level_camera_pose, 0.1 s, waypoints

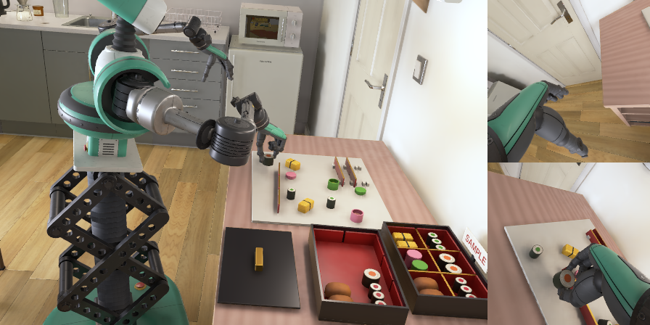R 125 618 1364, 0 100 0, 85 0 53, 19, tips 15 22 124, 15 69 125, 7 44 70, -10 41 61, -21 39 56. L -70 478 1763, 0 100 0, -88 0 -48, 96, tips 15 12 123, 21 -106 124, 4 -106 125, -13 -107 122, -28 -104 102. Base. Camera 689, 3 43 90, 100 -7 0
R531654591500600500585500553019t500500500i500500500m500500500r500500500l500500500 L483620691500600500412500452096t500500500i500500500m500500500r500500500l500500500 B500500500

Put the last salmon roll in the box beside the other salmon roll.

R536649581500600500590500544004t500505499i500495499m500500499l500501499 L483619691501600500412501452096
